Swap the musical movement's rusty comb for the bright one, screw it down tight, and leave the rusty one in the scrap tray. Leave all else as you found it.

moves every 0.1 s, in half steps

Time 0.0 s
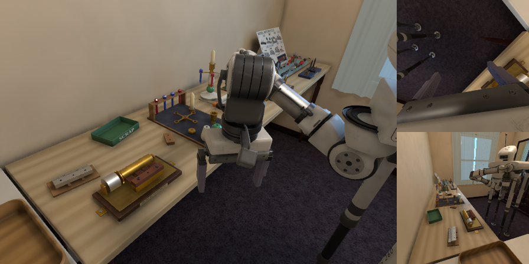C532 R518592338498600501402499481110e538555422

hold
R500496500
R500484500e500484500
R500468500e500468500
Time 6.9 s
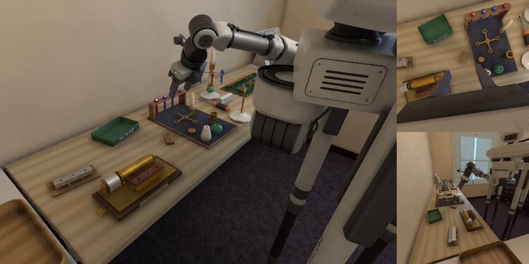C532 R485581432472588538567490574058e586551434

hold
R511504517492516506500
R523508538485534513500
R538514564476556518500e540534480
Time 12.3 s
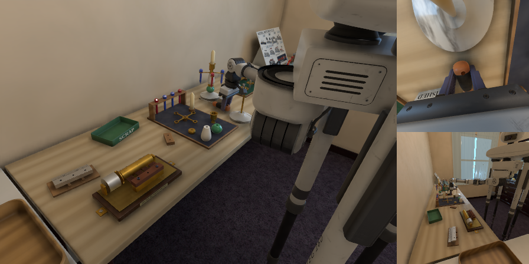C532 R537636519490599509435500424033e584583433

R501424497494480492500
R502412492488460482500
R503410491484440470500e453422531
R504418488483428461500e447420528
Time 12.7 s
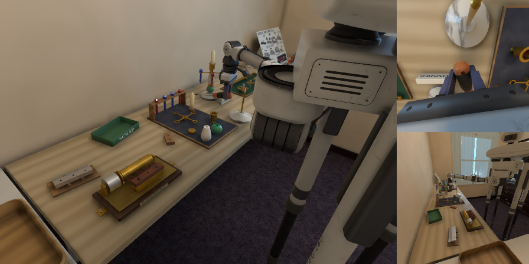C532 R538619518504600499463501407033e579571438

R506422487487424456500
R507424488493424454500
R506426491500424454500e494434499
R506430494506426455500
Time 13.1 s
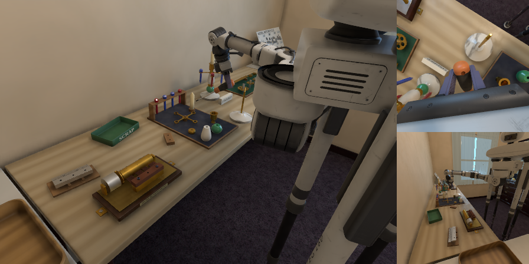C532 R539604515536593507517501401033e573557440

R507442496512432456500
R506456498514438457500
R503466501520442458500e533460480
R504470502525444462500e541460475
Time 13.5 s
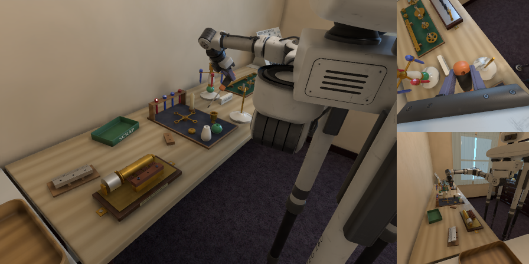C532 R540595515553576538558500419033e578548437

R504472502530446466500e547458469
R504474502532448469500
R501472502533448473500
R501476502535450477500
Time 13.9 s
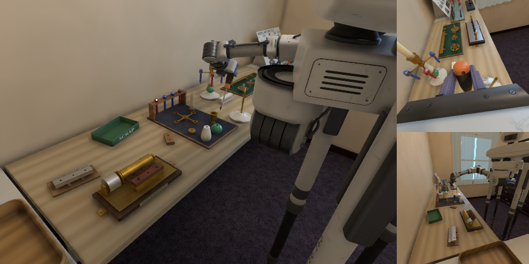C532 R540590515546552572584500446033e588540430

R501490502542460477500e539488472
R501508502545474477500e519506489
R499524503542486479500e497524509
R498534501535494484500e485536520
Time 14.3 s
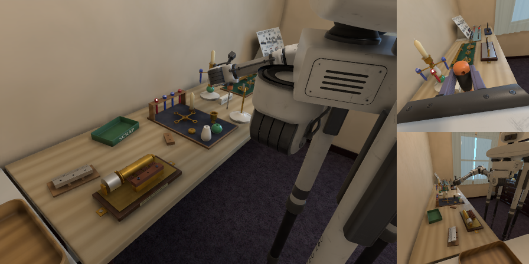C532 R541592516537521590592500462033e593541427

R497536499521498491500
R500532500
R503518501
R502508499
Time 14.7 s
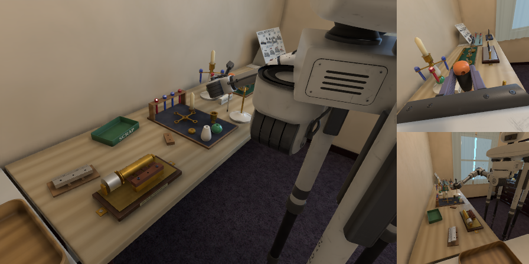C532 R540596516537514592593500462033e592546430

R500508500
hold
R499508498
R493508483500500500500
R487510466498500501500
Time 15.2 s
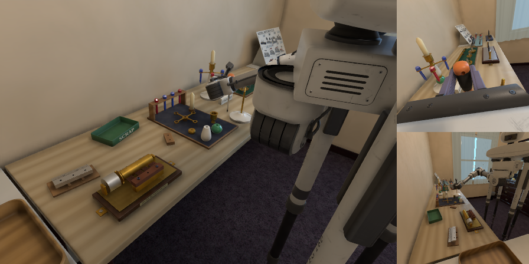C532 R539597513537512592593500462033e591547430

R482516455486500504500e505498497
R483520453473502511500e507490493
R487522463461502514500e517486486
R492520474455502516500e522488483
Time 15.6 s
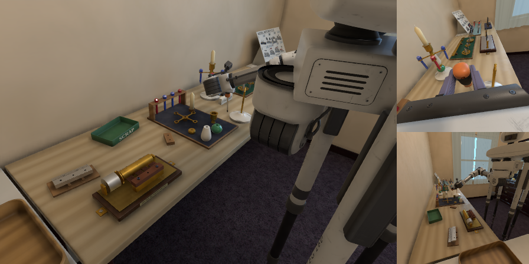C532 R536599505536531588593501462032e593545428

R497516485453500517500e521488481
R497512492456500517500e518486483
R496510493455500518500
R496510493454500521500
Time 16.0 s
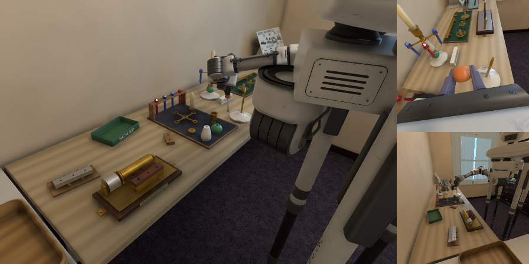C532 R535601503531560573592499461032e597543425

R497508495456500520500
R497506495456498520500e508502494
R498506497456498520500
R498506497457500519500
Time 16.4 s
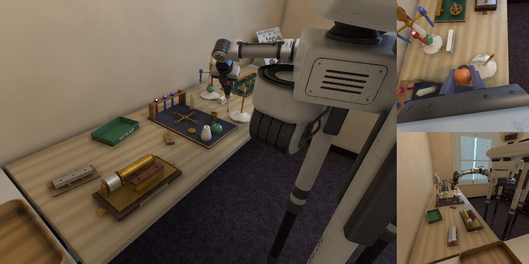C532 R535602502522583552592500462032e598543424

R498506497459500518500
R496504498463500517500
R496504498471500514500e493508507
R498504497479500509500
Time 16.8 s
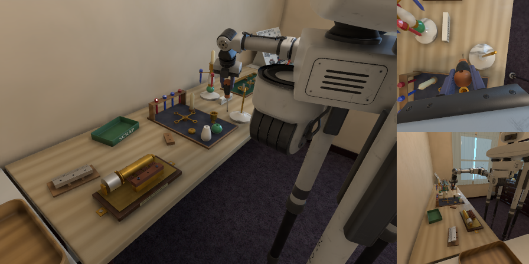C532 R535602502513594532592500461032e597546426

R499504498489498505500
hold
hold
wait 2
R500482500
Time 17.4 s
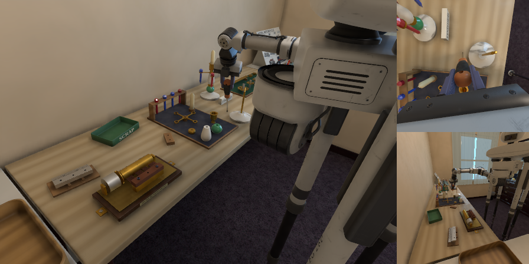C532 R535602502512595530593500462031e597546426

R499456498
R494424492497496499500
R489406481495490496500e490450492
R482398466492484496500e489442488
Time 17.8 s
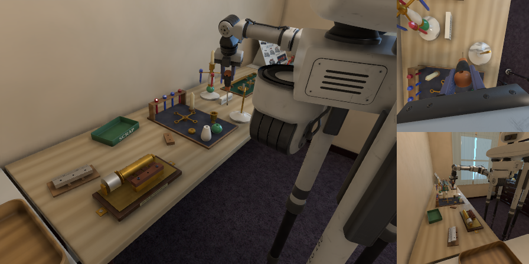C532 R534589500511595528594499465031e596540425

R473406453491480497500
R463436434491478497500
R454468417491478497500e499478491
R450490408491480497500e500484493
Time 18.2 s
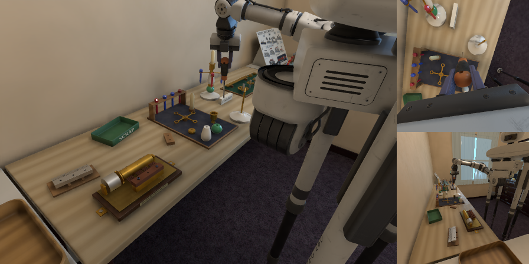C532 R527575487510597523598495480031e594533423

R448496408491480497500e498488497
R448498408489480498500e496492501
R448498408490480499500e492492503
R449498406490478499500e489494505
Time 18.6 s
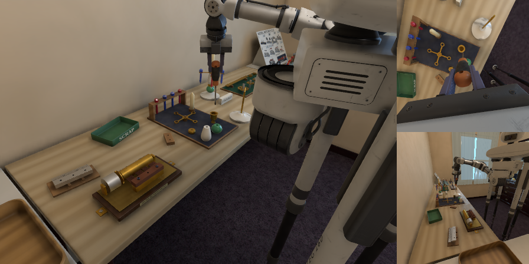C532 R516574468508598518600493495031e593530423

R448498405490478499500e486494507
R447500406490480499500e478492510
R448500408490480499500e473490513
R448498408490480499500e470490516
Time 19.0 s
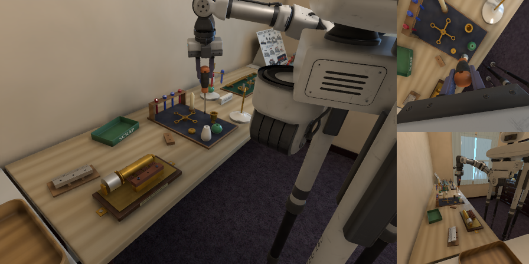C532 R505574449506599513599492510031e589529425

R449498406491480501500e465490516
R448498408491478501500
R448498408491478501500
R448498408491478501500e444508531
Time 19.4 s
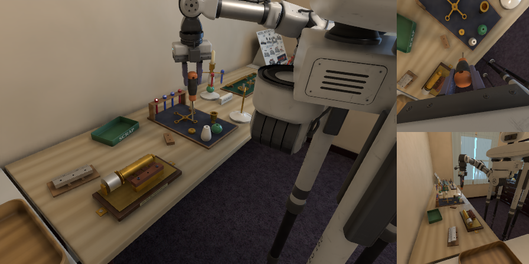C532 R495573430505600508596493526031e581527429

R449498406491480501500e435520536
R449500406491480501500
R448500408491478501500
R448500408492478503500
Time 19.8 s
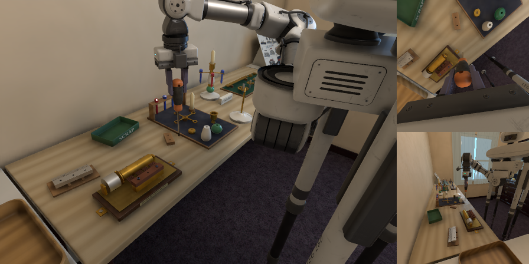C532 R484573411503600503591496540031e567529435

R449504409492480503500
R453512416492480503500e429488509
R460520426492482503500
R473526453495488503500
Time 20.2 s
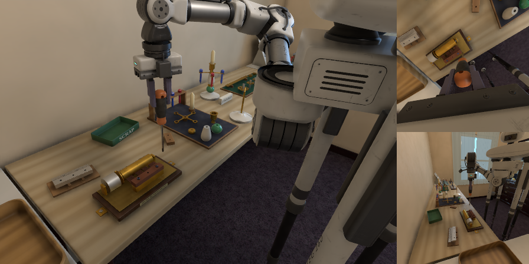C532 R475575393502600498585499553031e552527437

R487528477
R497520495
hold
hold
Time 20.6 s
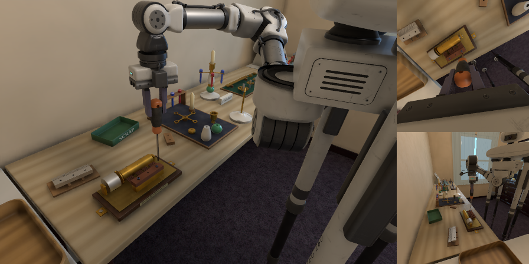C532 R473580390501600497584501555031e549528438

hold
hold
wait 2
R496506498502484499500
R494514494502470499500
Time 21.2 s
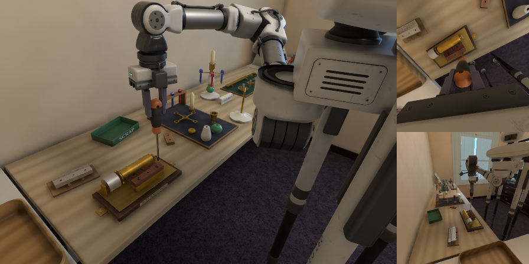C532 R473580390502600498580500561031e549529438

R493518493500468500500
R495518496500478500500
R499512498501488502500
hold
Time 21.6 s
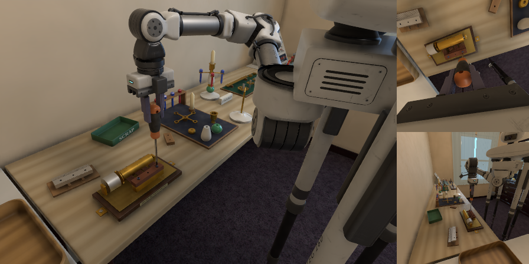C532 R472583389501600498570500571031e546532440

hold
hold
R500504500
R500510500
R500514500
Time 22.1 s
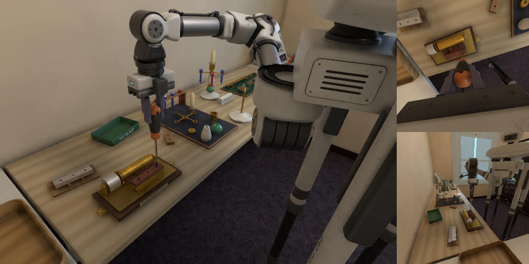C532 R472584389501600498570501571031e546533440

R500512500
hold
hold
R500508500499454498500e489518505
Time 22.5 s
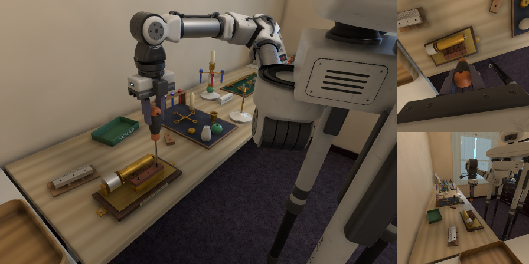C532 R472585389501600498570501571031e546533440

R500506500499408498500e479538512
R500506500500384500500
R500506500500382500500e478534507
R500506500500382500500e488518503
